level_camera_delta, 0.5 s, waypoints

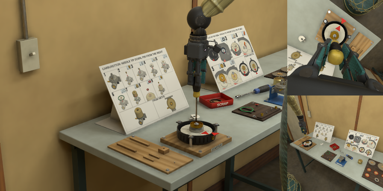R 194 550 1712, -1 100 0, -50 0 -87, 31. Camera 809, 0 34 94, 100 1 0

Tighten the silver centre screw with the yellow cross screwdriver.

R503501498500367500469
